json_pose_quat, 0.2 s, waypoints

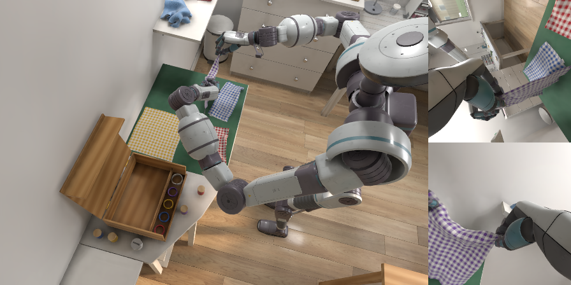R 647 -360 265, 47 3 -88, 88 4 47, 0, tips 20 52 154, 30 67 156, 5 61 154. L 647 -160 244, 27 -87 -42, 96 26 7, 0, tips 18 -47 154, 30 -60 154, 5 -62 155. Base. Camera 440 741 1328, 7 -49 -87, -95 -29 9
{"right": {"position": [0.647, -0.360, 0.265], "rotation": [0.166, 0.669, 0.702, 0.179], "gripper": 0.000, "thumb": [0.020, 0.052, 0.154], "index": [0.030, 0.067, 0.156], "middle": [0.005, 0.061, 0.154]}, "left": {"position": [0.647, -0.160, 0.244], "rotation": [0.448, 0.527, 0.655, -0.303], "gripper": 0.000, "thumb": [0.018, -0.047, 0.154], "index": [0.030, -0.060, 0.154], "middle": [0.005, -0.062, 0.155]}, "base": [0.000, 0.000, 0.000]}

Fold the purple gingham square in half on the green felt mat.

{"right": {"position": [0.652, -0.361, 0.257], "rotation": [0.178, 0.666, 0.699, 0.190], "thumb": [0.022, 0.064, 0.150], "index": [0.029, 0.058, 0.153], "middle": [0.006, 0.059, 0.153]}, "left": {"position": [0.652, -0.160, 0.236], "rotation": [0.454, 0.531, 0.652, -0.295], "thumb": [0.022, -0.059, 0.150], "index": [0.029, -0.054, 0.152], "middle": [0.006, -0.058, 0.153]}}
